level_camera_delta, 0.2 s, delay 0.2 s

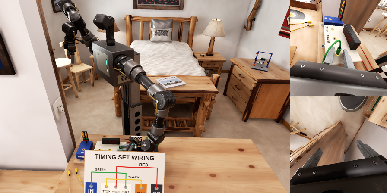R -533 414 1253, -21 96 19, 47 27 -84, 110. L -141 890 828, -85 44 28, 32 0 95, 27. Base. Camera 1796, 1 51 86, 100 -2 0

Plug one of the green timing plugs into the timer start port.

R500500500 L511490496500500500503 B500500500
